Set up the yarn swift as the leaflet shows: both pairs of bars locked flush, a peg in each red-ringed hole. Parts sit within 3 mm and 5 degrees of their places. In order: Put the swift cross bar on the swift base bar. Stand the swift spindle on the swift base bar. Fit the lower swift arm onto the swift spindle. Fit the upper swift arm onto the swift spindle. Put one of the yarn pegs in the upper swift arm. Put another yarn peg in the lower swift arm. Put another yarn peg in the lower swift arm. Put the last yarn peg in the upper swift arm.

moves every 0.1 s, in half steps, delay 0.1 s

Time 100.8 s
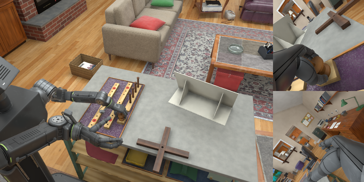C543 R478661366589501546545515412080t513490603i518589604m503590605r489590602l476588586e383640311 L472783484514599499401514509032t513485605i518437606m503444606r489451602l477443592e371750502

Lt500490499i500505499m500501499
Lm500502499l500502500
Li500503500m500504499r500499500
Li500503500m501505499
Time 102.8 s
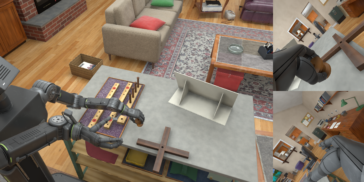C543 R478661366589501546545515412080t513490603i518589604m503590605r489590602l476588586e383640311 L506769458537593500409536522023t514479604i517442605m503445605r489448602l477447592e402755490

L595504410496514504500
L595502408497512510500
L593502406498512518500
L591504406499512526500
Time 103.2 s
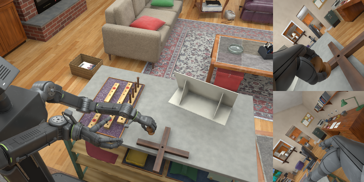C543 R478661366589501546545515412080t513490603i518589604m503590605r489590602l476588586e383640311 L521770444533594497410533528022t514479604i518443604m503445605r489448602l477447592e415753481

L582512415501510530500
L566520431503508530500
L542528452504506523500
L519532474
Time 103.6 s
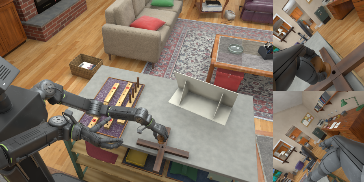C543 R478661366589501546545515412080t513490603i518589604m503590605r489590602l476588586e383640311 L535774430514599496407515533022t514478604i518443604m503445605r489448602l477447592e437741463

L503526488
L496514496500500502500t499481495i499509498m501510496
L496504498t498488497i499505499m501509497
L498500498500500500500
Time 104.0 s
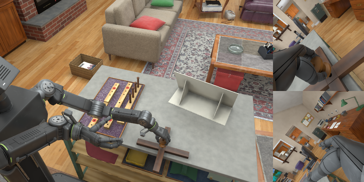C543 R478661366589501546545515412080t513490603i518589604m503590605r489590602l476588586e383640311 L536777429512599496407512534022t514479604i518443604m503445605r489448602l477447592e438740461

L498500498
L498500498502500498500m500508497
L498506498513500495500
L498512500523500495500
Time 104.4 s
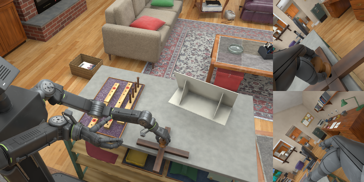C543 R478661366589501546545515412080t513490603i518589604m503590605r489590602l476588586e383640311 L536777429512599497407512534023t513479604i518442604m503445605r489448602l477447592e438740461

L498514500521500494500
L498512500512500497500
L498510500
L496510500502500500500
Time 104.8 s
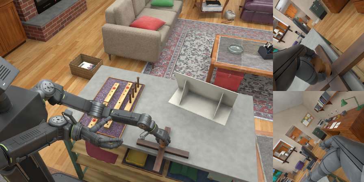C543 R478661366589501546545515412080t513490603i518589604m503590605r489590602l476588586e383640311 L537779429515599507407511535023t513479604i518442604m503445605r489448602l477447592e438740459

L496512500
L496514498
L498516498
L498518498
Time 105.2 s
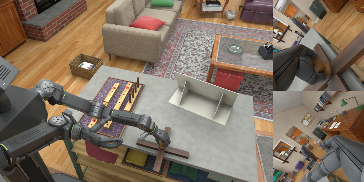C543 R478661366589501546545515412080t513490603i518589604m503590605r489590602l476588586e383640311 L536782429514599508407511535023t513479604i518442604m503445605r489448602l477447592e438740459

L498520498
L496520498
Lt500486497i500506499m501509496
L496506500t500487497
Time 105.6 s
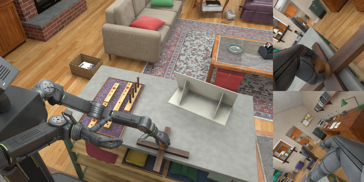C543 R478661366589501546545515412080t513490603i518589604m503590605r489590602l476588586e383640311 L536785429514599508407511535023t513479604i518442604m503445605r489448602l477447592e438741458

Lt500486497
Lt500484496i499507499
Lt500482495i499508498m500510496
Lt500485497i499507499m500508497
Lt500495499i500502499m500503499
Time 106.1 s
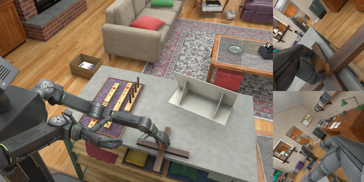C543 R478661366589501546545515412080t513490603i518589604m503590605r489590602l476588586e383640311 L536785429514599508407511535023t513479604i518443605m503445605r489448602l477447592e438741458

Lt500501500i501499500m501499500r500499500l500499500
Lt500502500i501499500m501498500r500498500l500498500
Lt500502500i500498500m500498500r500497500l500497500
Lt500502500i500498500m500498500r500497500l500497500
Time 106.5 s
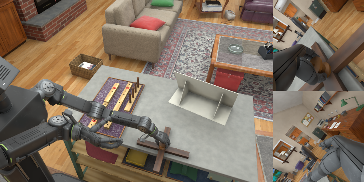C543 R478661366589501546545515412080t513490603i518589604m503590605r489590602l476588586e383640311 L536785429514599508407511535026t513481604i519441605m503443605r489447602l477446592e438741458

Lt500506500i500494500m500493500r500493500l500493500
Lt500513501i499488501m500487500r500485501l499483500
L498500498t500518501i499484501m500483500r500480501l499482500
Lt500511500i499490500r500486500l501488499
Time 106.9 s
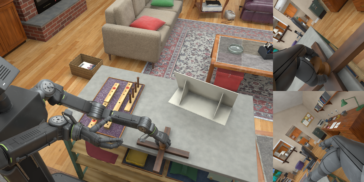C543 R478661366589501546545515412080t513490603i518589604m503590605r489590602l476588586e383640311 L536785429514599508407511535040t512487604i518434605m503435606r489438602l477436592e438741458

Lr500492499
Ll501497499
hold
hold
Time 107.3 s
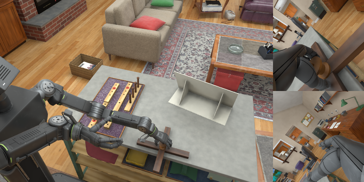C543 R478661366589501546545515412080t513490603i518589604m503590605r489590602l476588586e383640311 L537785429514599508407511535062t512498604i517424605m503423605r489423602l477423591e438741458

hold
hold
L496500500
hold
hold
L496498500
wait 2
L496478498
L496452500
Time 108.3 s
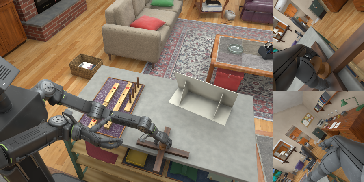C543 R478661366589501546545515412080t513490603i518589604m503590605r489590602l476588586e383640311 L536785429514599508407511535062t512498604i517424605m503423605r489423602l477422591e438741458

L496416500
L493396505t500496500i500504500m500503500r500503500l500502501
L481400526498500498500t500494500i500506500m500505500r500506500l500505501
L464424548498500496500m500505500
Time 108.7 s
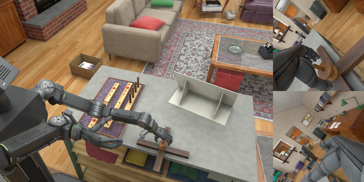C543 R478661366589501546545515412080t513490603i518589604m503590605r489590602l476588586e383640311 L536773429515599508407511535061t512497604i517425605m503424605r489424602l477422591e439740461

L445462578498500496500t500496500i500502500m500501500
L429490599499500494500t501489500i500505500m500502500
L419506612496500496500t500499500i501500500
L415512613t500502500i500499500
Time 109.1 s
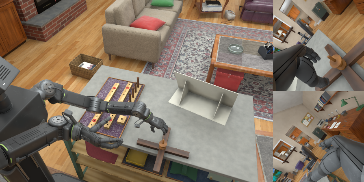C543 R478661366589501546546515412080t513490603i518589604m503590605r489590602l476588586e383640311 L529764441518598507407514535048t513490604i517430605m503428605r489429602l477427592e433743473

L413512613498500498500i500498500
L411514611
L409514611
L407514608500500500500t500501500e396488585
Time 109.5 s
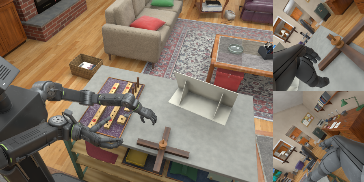C543 R478661366589501546546515412080t513490603i518589604m503590605r489590602l476588586e383640311 L512766463520598505408517535049t513491604i518430605m503429605r489429602l477427592e412745496

L406514606e391486574
L404514606500498500500
L404514604
L402514602
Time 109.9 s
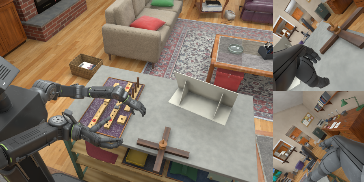C543 R478661366589501546546515412080t513490603i518589604m503590605r489590602l476588586e383640311 L497768481521598505408518534050t512492604i518430605m503429605r489429602l477427592e393743507

L398514601
L398514601
L396514599
L395514597
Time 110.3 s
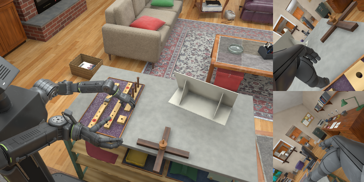C543 R478661366589501546546515412080t513490603i518589604m503590605r489590602l476588586e383640311 L480770498521598504408519534050t512492604i518430605m503429605r489429602l477427592e374741511

L393514597500498504500
L393514597497498506500
L393516595495498508500
L393518591493498509500
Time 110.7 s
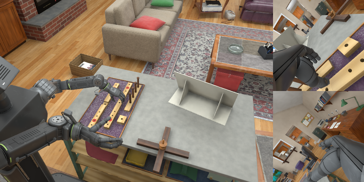C543 R478661366589501546546515412080t513490603i518589604m503590605r489590602l476588586e383640311 L462772514519598503407517534050t512492604i518430605m503429605r489429602l477427592e357738510

L400524583491498511500
L414530571488498513500
L440538548
L467542526495500508500
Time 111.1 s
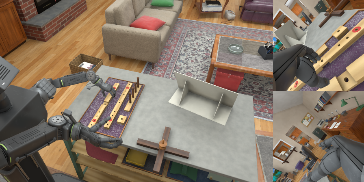C543 R478661366589501546546515412080t513490603i518589604m503590605r489590602l476588586e383640311 L445776528514599497406514532050t512492604i518430605m503429605r489429602l477427592e350736508

L485532510
L494516501500500502500
hold
hold
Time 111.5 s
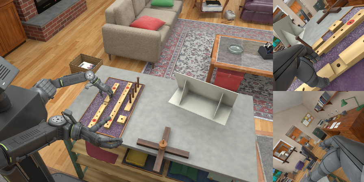C543 R478661366589501546545515412080t513490603i518589604m503590605r489590602l476588586e383640311 L443781530512599496406512532050t512492604i518430605m503429605r489429602l477427592e350736508

hold
L500502498
L500504498
L502514498
L504524500500502500500
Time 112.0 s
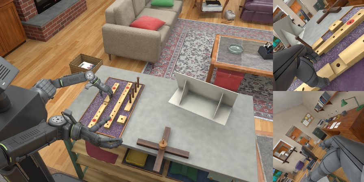C543 R478661366589501546545515412080t513490603i518589604m503590605r489590602l476588586e383640311 L443781530512599496406512532050t512492604i518430605m503429605r489429602l477427592e350737508

L504532500
L502534498t500497500i500503500m500503500r500503500l500503500
L498532498t500495500i500505500m500505500r500505500l500506500
L498526498t500498500i500501500m500501500r500505500
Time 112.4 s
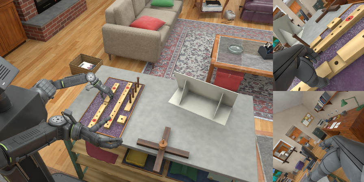C543 R478661366589501546545515412080t513490603i518589604m503590605r489590602l476588586e383640311 L443786530511599496406512533047t513491604i518431605m503431606r489430602l477429592e352739507

Lt500492500i500504500m500502500
Lt500498500i500502500m500502500
Lt500494500i500504500m500503500
Lt501487498i500507499m500505499r500506500l500506500
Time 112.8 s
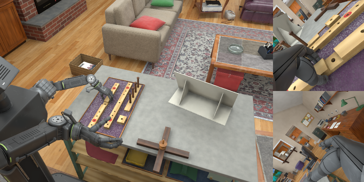C543 R478661366589501546545515412080t513490603i518589604m503590605r489590602l476588586e383640311 L443789530511599496406512533038t513486604i518435605m503434606r489434602l477433592e352739506

Lt502478495i500512498m500507498
Lt502478493i500512497m500507498
hold
Lt502477493i499514497m500508499r501504499l500503500
